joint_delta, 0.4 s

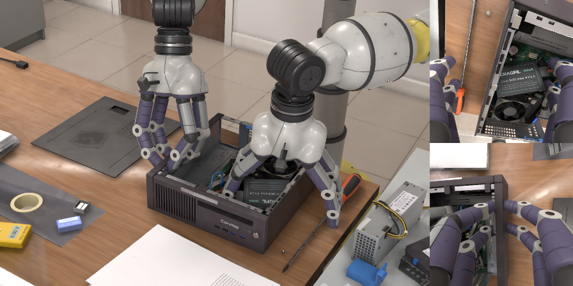R joints 78 -13 -60 28 56 -73 122, 1000 119 80, 30 22 -93, 11 -97 -20, 10, tips 28 -20 235, 29 15 232, -29 19 232, -29 -7 232. L joints 78 23 -72 47 -104 95 -46, 924 369 40, -6 -4 -100, 38 -92 1, 202, tips 30 116 234, 29 -115 234, -29 -116 235, -29 115 234. Torso joints 590. Camera 1924 924 930, -67 -50 -55, -61 79 2

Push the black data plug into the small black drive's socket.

R495509502516499502511490t501530486i501462478m501462480r501531483 L507486492484494509494499t499496502i500500500m500500500r500498501
